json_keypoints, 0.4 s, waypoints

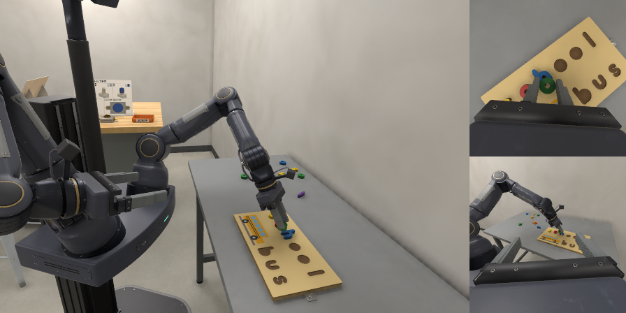R 295 -225 293, 51 84 -17, 86 -52 4, 110. L 584 73 67, 49 -11 -87, -22 -98 0, 32. Base. Camera 581 -654 558, -21 91 -36, 97 24 5
{"right": {"points": [233.5, -325.8, 314.4, 239.7, -191.5, 291.0, 350.9, -258.7, 295.8]}, "left": {"points": [525.5, 85.5, 171.0, 578.2, 47.0, 66.9, 589.7, 98.0, 67.0]}, "base": [0.0, 0.0, 0.000]}

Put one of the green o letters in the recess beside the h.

{"right": {"points": [233.6, -326.0, 314.1, 239.7, -191.7, 290.8, 350.9, -258.9, 295.6]}, "left": {"points": [533.7, 56.5, 168.7, 588.3, 30.4, 64.6, 593.8, 49.6, 64.6]}, "base": [0.1, -0.1, 0.000]}
